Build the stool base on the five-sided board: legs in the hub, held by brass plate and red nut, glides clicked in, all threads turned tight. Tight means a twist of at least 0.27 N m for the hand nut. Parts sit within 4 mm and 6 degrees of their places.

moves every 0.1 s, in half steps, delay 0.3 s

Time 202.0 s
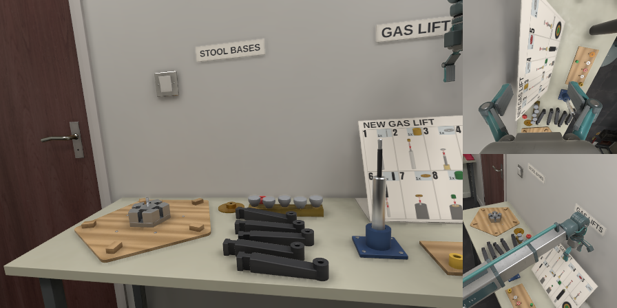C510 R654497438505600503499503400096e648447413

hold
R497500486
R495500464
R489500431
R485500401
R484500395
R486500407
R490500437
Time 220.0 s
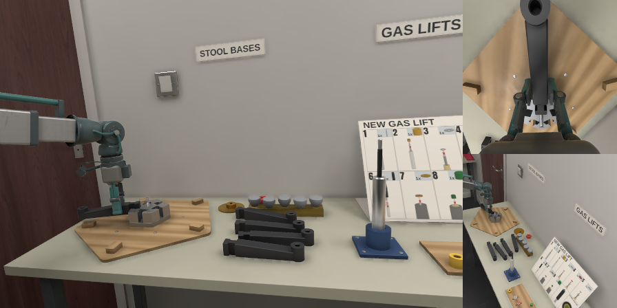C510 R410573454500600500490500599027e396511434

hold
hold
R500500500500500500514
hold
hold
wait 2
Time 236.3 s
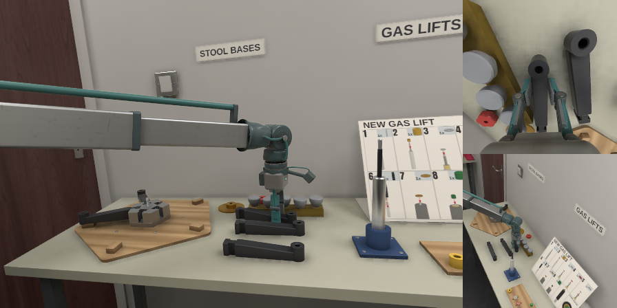C510 R529582440500600500458500409028e507522429

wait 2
R500474500
R498448500
R487410498500504500500
R470386493500512500500
R438388485500524500500
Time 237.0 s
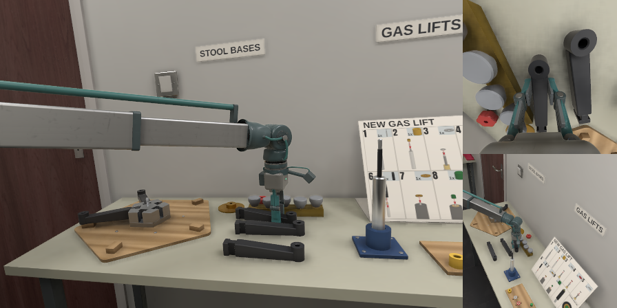C510 R529582440500600500458500409027e507521429

R406406479500534500500
R379436474500544502500
R366458473500548502500
R360478472500550502500
R360488470500550500500
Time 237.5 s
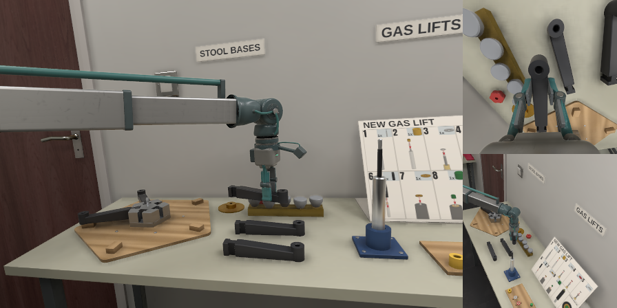C510 R521563439500600500448500414027e499504427

R360494470500552500500
R360496470500552502500
R358496470500552502500
R360496470500552502500
R358494470500552502500
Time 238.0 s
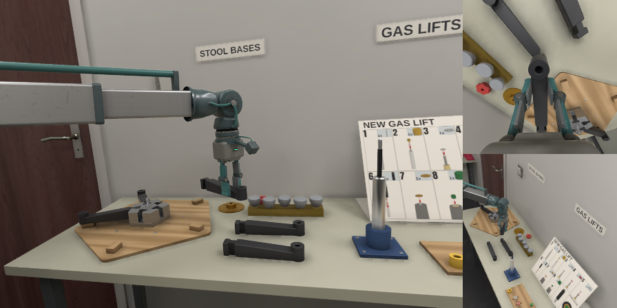C510 R494558433501600500423500436027e472500421

R358496470500552500500
R358496470500552500500
R360496470500552500500
R360498470500550502500
R360504470500550502500
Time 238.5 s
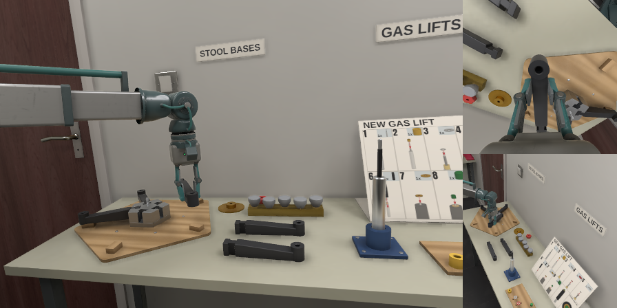C510 R466557427500600500405500468027e445499414

R360516470502550502500
R366530471502548502500
R394546478502540502500
R428554485500528500500
R462544493
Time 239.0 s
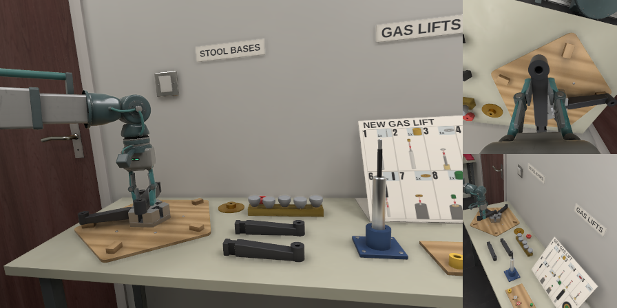C510 R439558421500600500400500502027e419499407

R483526497
hold
hold
hold
hold
